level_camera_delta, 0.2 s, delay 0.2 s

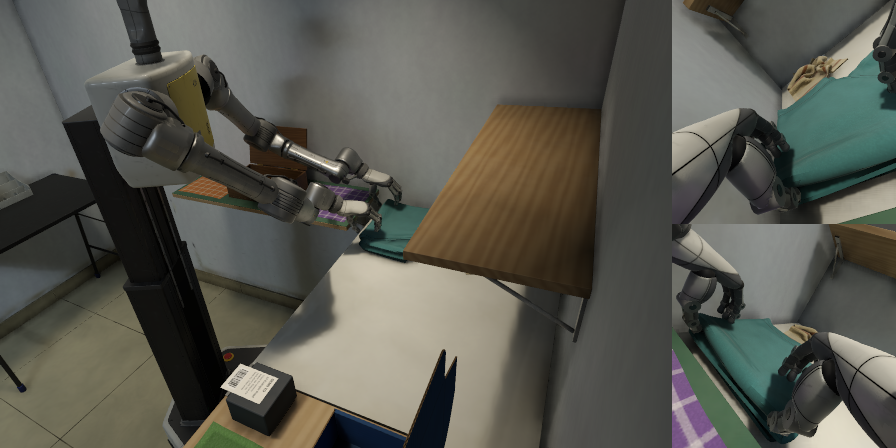R 30 827 1332, 26 95 16, 96 -25 -7, 52, tips 13 17 134, 24 85 135, 7 85 135, -12 85 131. L 122 827 1496, 24 97 1, -93 22 29, 52, tips 13 -17 134, 24 -85 135, 6 -85 136, -11 -86 131. Base. Camera 904, -5 52 85, 100 10 0

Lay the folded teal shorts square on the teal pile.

R490481498500500500501t500499500i500500500m500500500r500500500 L490480502500500500499t500500500i500500500m500500500r500500500 B500500500
